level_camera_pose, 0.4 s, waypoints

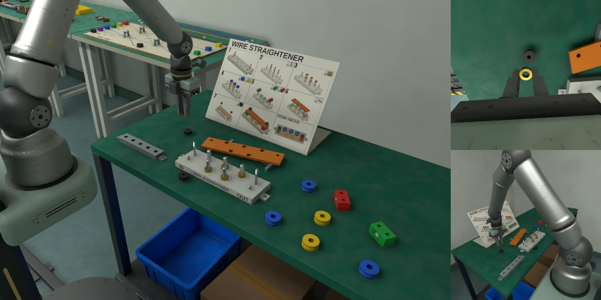R -133 537 1079, 0 100 0, 79 1 -62, 21. Base. Camera 627, 1 54 84, 100 -1 0
R467634520500600500579501438021 B500500500

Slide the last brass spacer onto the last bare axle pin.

R483633486500600500579500438000
